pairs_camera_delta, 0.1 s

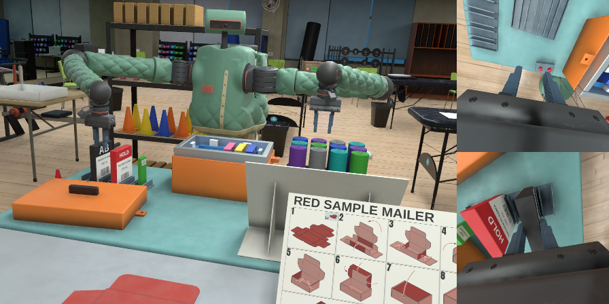R -505 -30 1593, -5 96 28, -95 -14 30, 28. L 354 -85 1514, -4 96 27, -97 -10 20, 40. Camera 586, 5 -96 -27

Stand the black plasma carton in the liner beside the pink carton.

R: position x=+2 y=-39 z=-11 rotation rx=-0.2 ry=+0.0 rz=+0.0 grip=-28 | L: position x=+0 y=+0 z=+0
